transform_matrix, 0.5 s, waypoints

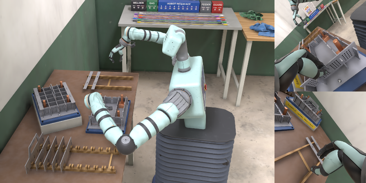R 520 -312 170, 0 0 -100, 92 40 0, 31, tips 13 17 104, 18 61 105, 3 61 105. L 471 170 70, -9 -5 -99, -17 98 -3, 0, tips 13 -32 104, 17 -43 106, 4 -44 106. Base. Camera 18 1536 1105, 17 -84 -52, -98 -20 0
right matrix: -0.396 0.918 0.000 0.520 0.918 0.396 0.004 -0.312 0.004 0.001 -1.000 0.170; gripper: 0.031; thumb: 0.013 0.017 0.104; index: 0.018 0.061 0.105; middle: 0.003 0.061 0.105
left matrix: -0.981 -0.174 -0.089 0.471 -0.171 0.984 -0.047 0.170 0.096 -0.031 -0.995 0.070; gripper: 0.000; thumb: 0.013 -0.032 0.104; index: 0.017 -0.043 0.106; middle: 0.004 -0.044 0.106
base: 0.000 0.000 0.000

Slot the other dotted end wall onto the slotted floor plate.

right matrix: -0.395 0.919 -0.001 0.519 0.919 0.395 0.002 -0.312 0.002 0.000 -1.000 0.170; middle: 0.003 0.060 0.104
left matrix: -0.981 -0.174 -0.088 0.471 -0.171 0.984 -0.048 0.171 0.095 -0.032 -0.995 0.063
base: 0.000 -0.001 -0.001
